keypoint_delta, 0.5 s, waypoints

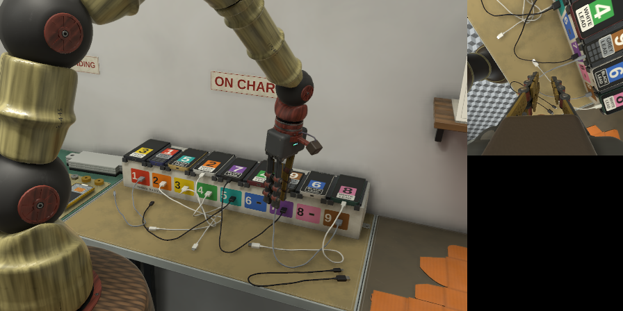R 123 530 976, -6 100 6, 70 0 71, 28. Base. Camera 682, 1 40 92, 100 -3 0

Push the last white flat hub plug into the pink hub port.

R471585501511500475458500502 B500500500
